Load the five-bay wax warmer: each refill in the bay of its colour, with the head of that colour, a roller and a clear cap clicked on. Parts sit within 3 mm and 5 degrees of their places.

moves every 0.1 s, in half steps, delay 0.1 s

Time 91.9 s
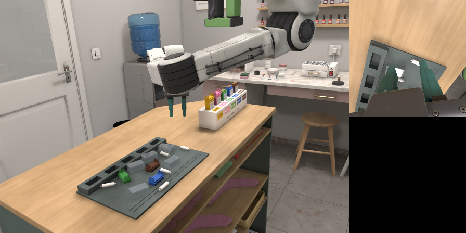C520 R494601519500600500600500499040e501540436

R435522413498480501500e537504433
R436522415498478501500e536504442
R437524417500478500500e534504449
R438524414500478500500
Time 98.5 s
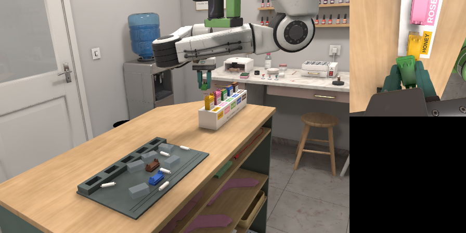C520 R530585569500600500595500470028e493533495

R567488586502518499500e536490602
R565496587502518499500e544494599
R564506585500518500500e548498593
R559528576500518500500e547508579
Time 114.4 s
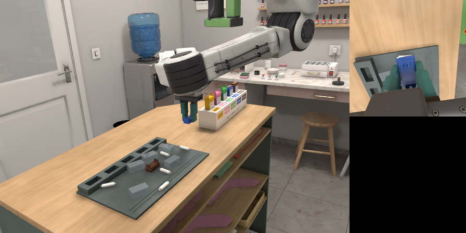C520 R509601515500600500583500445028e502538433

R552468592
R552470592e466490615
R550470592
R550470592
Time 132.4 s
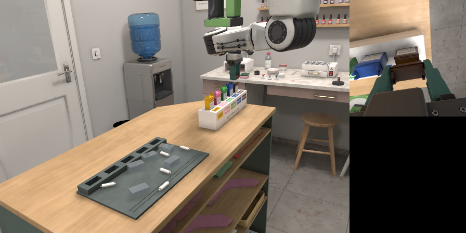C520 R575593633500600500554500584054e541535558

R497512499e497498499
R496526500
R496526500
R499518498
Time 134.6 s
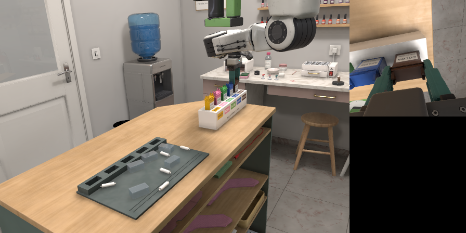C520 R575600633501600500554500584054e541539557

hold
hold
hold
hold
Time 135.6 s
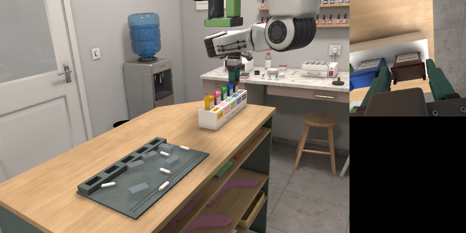C520 R575600633500600499554500584062e542539557

hold
hold
R500484500
R499462498
R492432490e479462495
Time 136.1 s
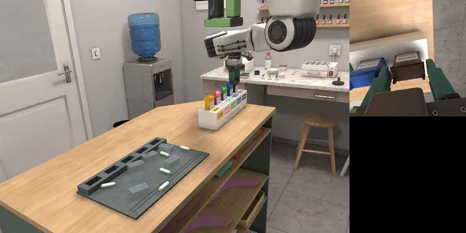C520 R575599633500600499554500584062e542538557

R483414478500502500500e466454489
R469416456500510500500e442462471
R454434436500518500460e425476455
R441458422500524500460e415492440
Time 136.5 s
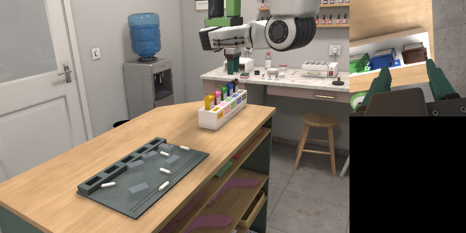C520 R571583628500600500557500582062e534530554

R436476415500530500460e417502433
R434494410498534501500e417506422
R433502408498534501500e425510419
R434510410497534499463e432514417
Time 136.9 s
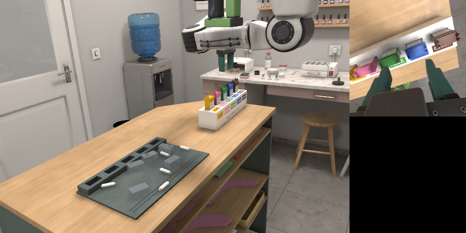C520 R558577611500600501573500569056e516530540

R434516410497534499500e436516409
R434522410498532501500e444520408
R435522411500532500500e451522405
R437524413499534498500e456516401
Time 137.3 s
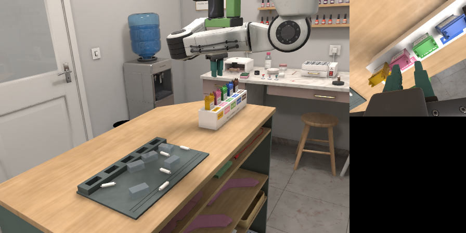C520 R544580592500600500587500549022e503533521

R436524411497534499500
R435524411498532501500
R435524413500532500500
R435524413500532500500e481508392
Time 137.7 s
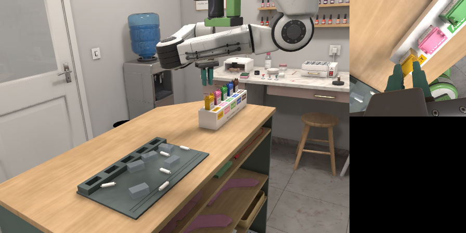C520 R530585573500600500596500527019e495537499

R435522413498532501500e487504392
R435522413498532501500e494502393
R437524413500534500500e502504392
R436524411500534500500e508502392
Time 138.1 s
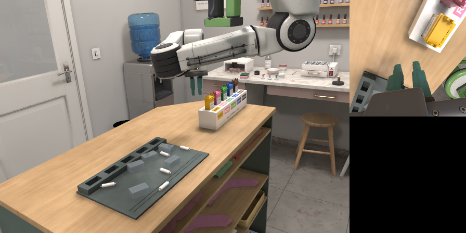C520 R517590554500600500600500503019e492538476

R435522411500532500500e514500396
R435522413498532501500
R435524413498534501500
R435524413500534500500
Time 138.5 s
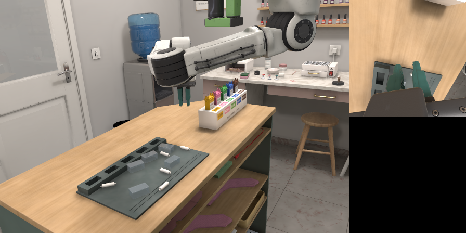C520 R503595536500600500598500479019e495539453

R435522413500532500500
R437522413500532500500e531490424
R435522413500534500500
R435524411500534500500
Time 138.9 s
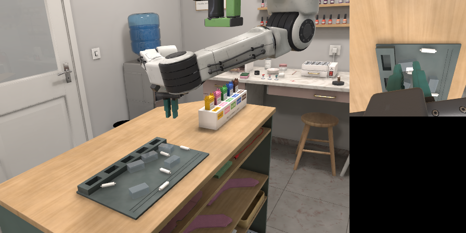C520 R489600517501600500590500456019e501539435

R435524413501534502500
R435524413501532502500
R435522413498532501500e526492460
R435522413498534501500e523492466
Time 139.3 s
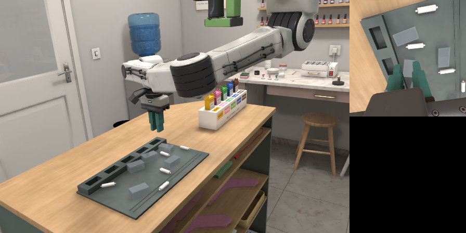C520 R474606496500600500575500434019e510538421

R435522413501534502500e523496470
R437524413500534500500
R437522413500534500500
R435524413500532500500
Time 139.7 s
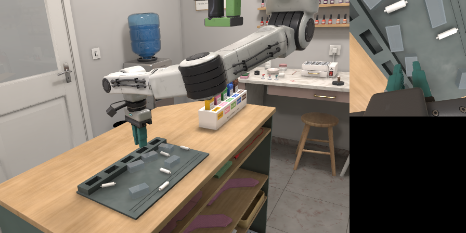C520 R462611480501600500559500419019e513538417

R435524413501532502500
R439526416499532503500e502506499
R443528421499532503500e496506506
R457528443500524500500e493510511
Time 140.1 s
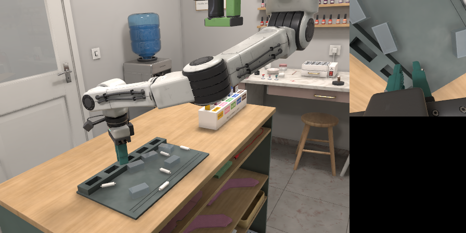C520 R448616461500600500539500408019e515540416

R475524467500516500500
R489514487
hold
hold
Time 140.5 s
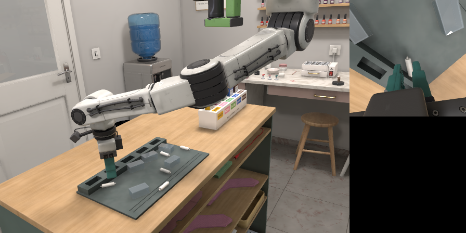C520 R442621453500600500526500404019e513542418

hold
R502510499500502500500
R503520501
R503532501
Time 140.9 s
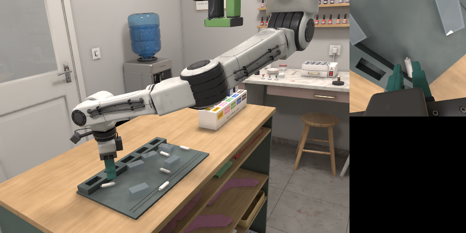C520 R442623453500600500526500403019e514542418

R503536501
R502530499
R500520500
R500510500
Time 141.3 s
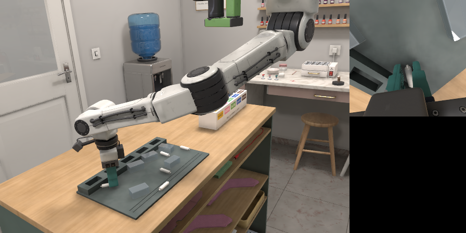C520 R442629453500600500526500403019e514546419

hold
hold
R500500500500500500481
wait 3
R500498500
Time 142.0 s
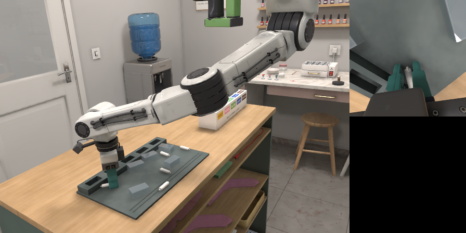C520 R442630453500600500526500403019e514547420

hold
hold
hold
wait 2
R505494496
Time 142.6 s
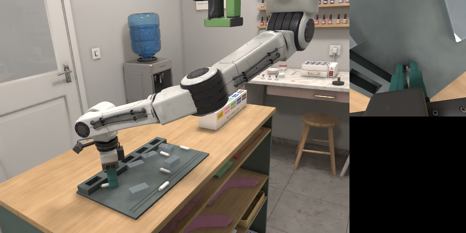C520 R442630453500600500526500403011e514547420

R510492492
R512498491
R512506491500500500510
R507506495500500500507
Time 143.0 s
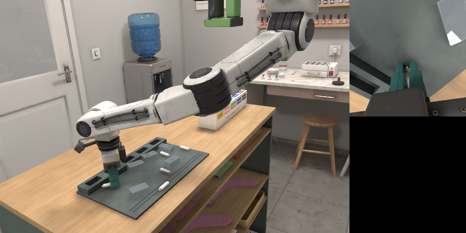C520 R444630451500600500526500403011e515547418

hold
hold
hold
hold
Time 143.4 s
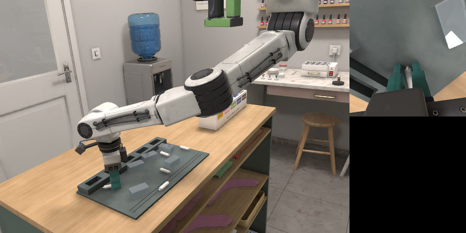C520 R444630451500600500526500403018e516547417

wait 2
R502488499
R500474500
R497456499e498468490
R492448497500500500503
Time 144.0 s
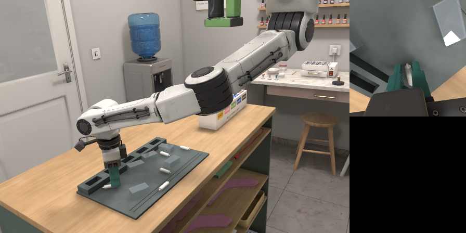C520 R444626451500600500526500403018e516546416

R485466493
R481492494
R486504497
hold
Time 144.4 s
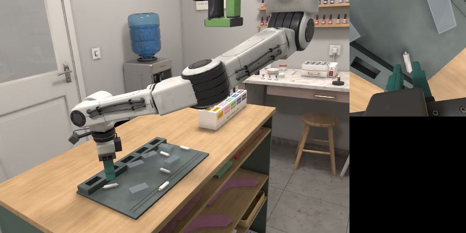C520 R441621450500600500526500403021e514542417

hold
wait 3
R500508500
R498520501500498500500
R498530501
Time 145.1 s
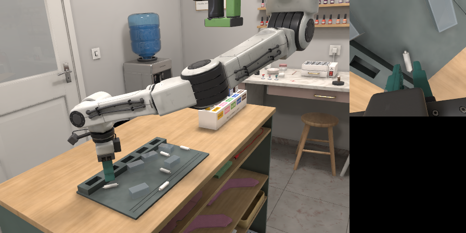C520 R441622450500600500526500403021e514542417

R500534500
R500530500
R500522500
R500510500
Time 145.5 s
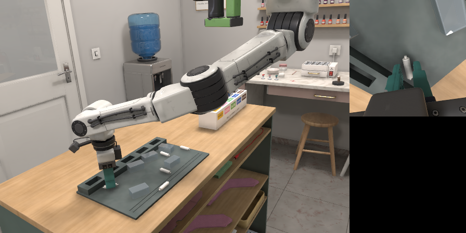C520 R440629450500600500527500404021e513547420

R500502500
hold
R500500500500500500479
hold
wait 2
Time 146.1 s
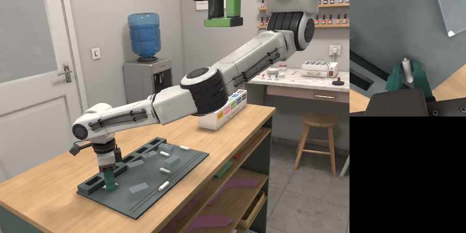C520 R440630450500600500526500404016e513547420

hold
hold
hold
hold
R503482503
